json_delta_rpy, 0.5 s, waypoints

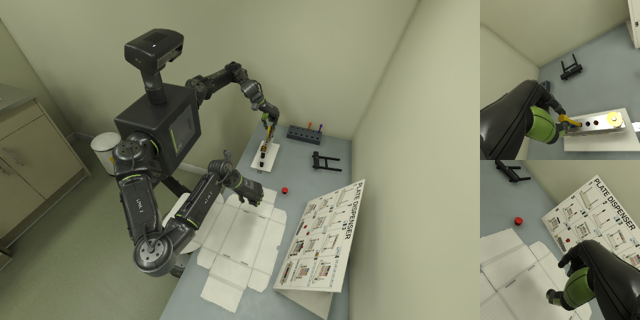R 414 -104 172, 0 0 -100, 94 33 0, 28, tips 15 17 124, 15 76 125, 6 43 74, -10 40 66, -21 39 59. L 385 309 216, 1 0 -100, -95 -32 -1, 4, tips 15 -32 124, 16 -57 126, 7 -45 63, -11 -42 56, -22 -42 51. Base. Camera 524 -580 897, -22 66 -72, 95 32 1

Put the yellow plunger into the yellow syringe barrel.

{"right": {"position": {"x": -0.2, "y": 0.2, "z": 0.1}, "rotation": {"roll": 0.0, "pitch": 0.1, "yaw": 0.0}, "thumb": {"thumb_x": -0.2, "thumb_y": -0.8, "thumb_z": 0.0}, "index": {"index_x": -0.3, "index_y": 0.5, "index_z": 0.0}, "middle": {"middle_x": 0.0, "middle_y": 0.1, "middle_z": 0.2}, "ring": {"ring_x": 0.0, "ring_y": -0.1, "ring_z": 0.0}, "little": {"little_x": 0.4, "little_y": 0.1, "little_z": -0.6}}, "left": {"position": {"x": 0.6, "y": 0.1, "z": -7.3}, "grip": 0.00, "thumb": {"thumb_x": 1.6, "thumb_y": -10.8, "thumb_z": -3.0}, "index": {"index_x": 1.3, "index_y": 9.1, "index_z": -3.2}, "ring": {"ring_x": -0.2, "ring_y": -0.2, "ring_z": -0.1}, "little": {"little_x": 0.4, "little_y": 0.0, "little_z": -0.1}}, "base": {"forward": 0.0, "left": -0.1, "turn_left": 0.0}}
